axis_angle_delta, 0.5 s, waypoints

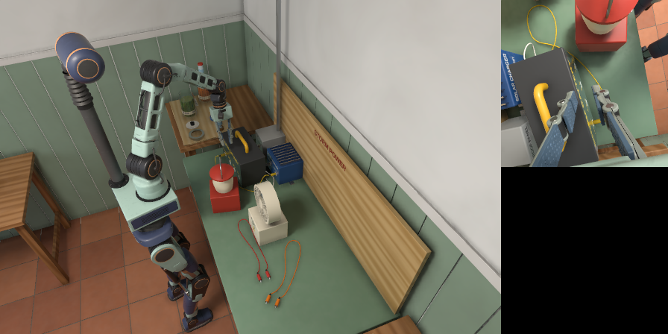R 458 121 1053, -4 -21 -98, -98 19 0, 30. Base. Camera -112 -1129 2149, 35 64 -69, 85 -53 -5

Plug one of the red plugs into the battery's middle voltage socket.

position: 0.4 -0.8 0.7; rotation: -0.09 0.04 -1.00 5.0
base: 0.0 0.0 0.0
